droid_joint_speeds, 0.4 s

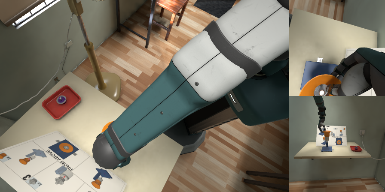R joints -21 49 92 39 -81, 553 157 214, 13 -59 -80, -16 78 -60, 13, tips 15 33 124, 21 61 125, 4 61 126. Torso joints 799. Base. Camera 531 220 787, -18 -36 -92, -97 20 11

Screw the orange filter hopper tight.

[0.04, -0.28, 0.59, -0.31, -2.14, 0.86, 0.000, 0.000, 0.000, 0.000, 0.000, 0.000, 0.000, 0.000, 0.000, 0.000, 0.000, 0.000, 0.000]
